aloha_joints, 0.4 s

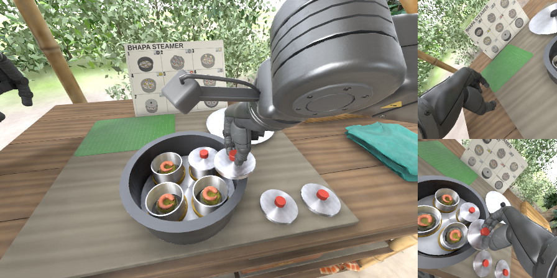R joints 126 28 -75 119 -96 96 -101, 421 -28 158, 0 -1 -100, 98 21 0, 13, tips 15 32 124, 24 61 126, 6 59 125, -10 43 56, -22 42 51. L joints 154 74 -96 103 96 -97 30, 438 388 244, 0 0 -100, -100 0 0, 23, tips 15 -21 125, 15 -74 125, 6 -43 74, -10 -40 66, -21 -39 59. Torso joints 154. Base. Camera 191 7 382, 77 6 -63, 6 -100 -1
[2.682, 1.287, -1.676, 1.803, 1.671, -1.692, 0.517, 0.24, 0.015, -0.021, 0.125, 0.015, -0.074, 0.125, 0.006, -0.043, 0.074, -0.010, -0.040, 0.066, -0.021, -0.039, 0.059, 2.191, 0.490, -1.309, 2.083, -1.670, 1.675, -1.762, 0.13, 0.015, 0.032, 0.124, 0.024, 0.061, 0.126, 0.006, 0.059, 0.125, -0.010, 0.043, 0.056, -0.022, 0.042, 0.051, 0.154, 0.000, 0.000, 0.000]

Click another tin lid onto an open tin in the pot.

[2.680, 1.286, -1.677, 1.805, 1.671, -1.690, 0.520, 0.24, 0.015, -0.021, 0.125, 0.015, -0.073, 0.125, 0.006, -0.043, 0.073, -0.010, -0.040, 0.065, -0.021, -0.039, 0.059, 2.226, 0.340, -1.333, 2.078, -1.661, 1.681, -1.611, 0.01, 0.018, 0.054, 0.116, 0.021, 0.048, 0.121, 0.006, 0.051, 0.121, -0.010, 0.043, 0.056, -0.021, 0.041, 0.051, 0.155, 0.000, 0.000, 0.000]
